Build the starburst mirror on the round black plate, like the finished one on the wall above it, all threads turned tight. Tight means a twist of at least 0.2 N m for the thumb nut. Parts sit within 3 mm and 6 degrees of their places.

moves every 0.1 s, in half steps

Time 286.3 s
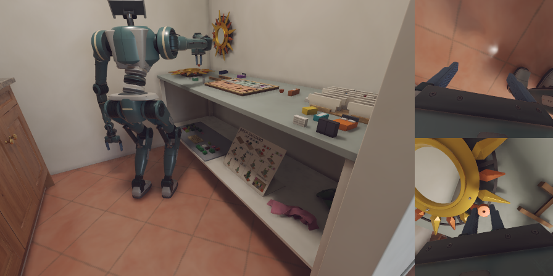C526 R479546719500600500595500469025e496504647 L298702625500600500599500485110e301572622

B507506516
hold
hold
hold
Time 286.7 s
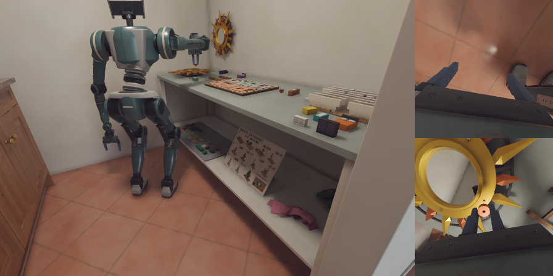C526 R474546723500600500596500472025e493504652 L296701624500600500599500488110e299572621

hold
hold
R500506500
R498516499498500499500
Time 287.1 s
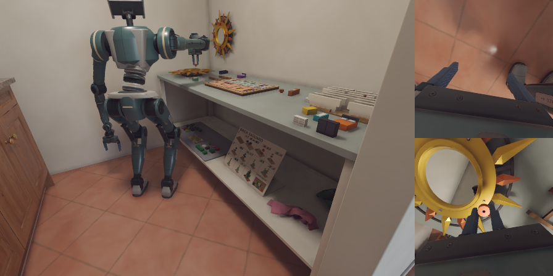C526 R474547723500600500596500472025e493504651 L296702624500600500599500488110e299572621

R498530499496500499500
R498540499
R500536500
R500526500
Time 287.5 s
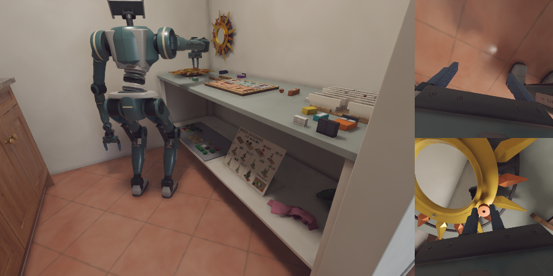C526 R474554723500600498596499472025e493507652 L296702624500600500599500488110e299572621

R500512500
hold
hold
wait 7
R502500501
